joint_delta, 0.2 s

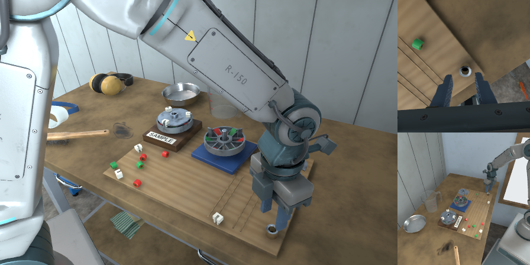R joints 8 18 -14 117 6 45 -11, 461 -146 932, 0 0 -100, -25 -97 0, 36. Torso joints 474. Camera 157 -335 1371, 49 66 -57, 78 -63 -6

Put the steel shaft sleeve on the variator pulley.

R506519504507507475492500
